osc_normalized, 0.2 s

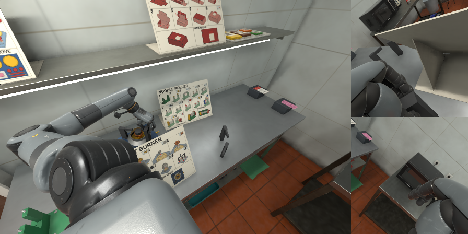R 511 -329 586, 0 0 -100, 100 0 0, 96, tips 17 -13 122, 29 106 123, 6 107 125, -18 107 121. L 261 572 196, -4 -3 -100, -73 69 1, 14, tips 16 -30 123, 25 -60 125, 6 -61 125, -14 -43 57. Base. Head 54 43. Camera 99 68 767, 43 60 -68, 81 -58 0

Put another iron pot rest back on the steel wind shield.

[0.000, 0.000, 0.000, 0.000, 0.000, 0.000, -1.00, 0.000, 0.000, 0.000, 0.000, 0.000, 0.000, 0.000, 0.000, 0.000, 0.000, 0.000, 0.000, -0.278, 0.061, -0.010, -0.018, 0.025, 0.024, 1.00, 0.000, 0.000, 0.000, 0.000, 0.000, 0.000, 0.000, 0.000, 0.000, 0.000, 0.000, 0.000, 0.000, 0.000, 0.000, 0.000, 0.000]
